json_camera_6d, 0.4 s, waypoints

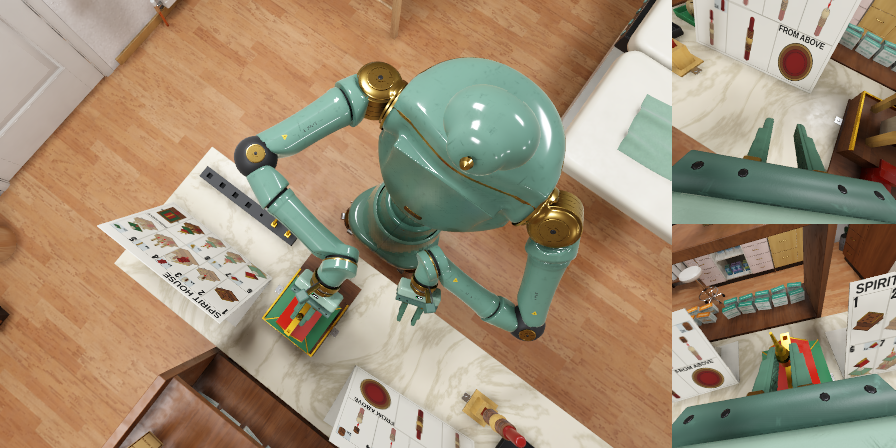R -90 230 994, -48 71 52, -79 -60 9, 16. L 199 266 1134, -22 80 56, -95 -30 5, 30. Base. Camera 2166, 0 -16 -99
{"right": {"position": [-0.090, 0.230, 0.994], "rotation": [-0.374, 0.367, -0.852, -0.794, -0.602, 0.089], "gripper": 0.016}, "left": {"position": [0.199, 0.266, 1.134], "rotation": [-0.206, 0.519, -0.829, -0.953, -0.298, 0.050], "gripper": 0.030}, "base": [0.000, 0.000, 0.000]}

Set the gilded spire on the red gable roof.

{"right": {"position": [-0.094, 0.232, 1.001], "rotation": [-0.374, 0.369, -0.851, -0.801, -0.590, 0.096], "gripper": 0.000}, "left": {"position": [0.199, 0.266, 1.134], "rotation": [-0.206, 0.519, -0.829, -0.953, -0.298, 0.050], "gripper": 0.030}, "base": [0.000, 0.000, 0.000]}
